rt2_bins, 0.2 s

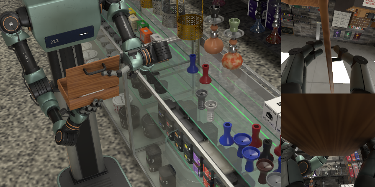R 514 -31 1304, -1 57 82, 100 6 -3, 126, tips 0 -82 141, 12 84 139, -12 81 142. L 607 7 1438, 4 -100 1, 99 3 -9, 25, tips 0 22 145, 12 -21 147, -12 -20 147. Camera 1886 -327 2253, -77 28 -58, 39 92 -7

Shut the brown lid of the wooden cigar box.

0 128 128 128 128 128 128 0 128 128 128 128 128 128 128 128 128 120 129 130 130 107 123 204 128 128 128 128 128 128 128 128 128
